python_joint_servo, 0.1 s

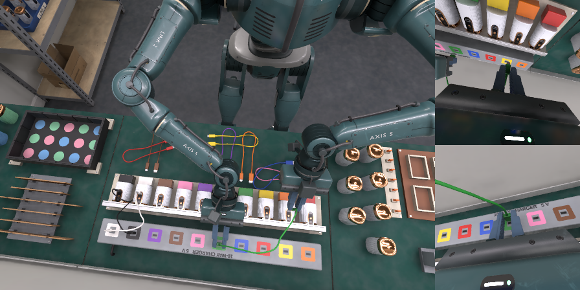R joints 76 28 -102 85 21 -56 -91, 646 -121 122, 80 -1 -60, -1 -100 0, 15. L joints 99 24 -113 105 56 -66 92, 532 68 180, 56 0 -83, 0 100 0, 11. Torso joints 423. Base. Camera 616 -124 825, -34 -4 -94, -10 99 -1
right.servo_j([1.331, 0.484, -1.774, 1.490, 0.370, -0.983, -1.596])
right.gripper.move(0.015)
left.servo_j([1.729, 0.426, -1.970, 1.829, 0.985, -1.159, 1.614])
left.gripper.move(0.011)
torso.move(0.423)
base.move(0.000, 0.000, 0.000)

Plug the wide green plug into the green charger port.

right.servo_j([1.321, 0.480, -1.776, 1.480, 0.360, -0.977, -1.590])
right.gripper.move(0.000)
left.servo_j([1.729, 0.426, -1.970, 1.828, 0.985, -1.159, 1.613])
left.gripper.move(0.000)
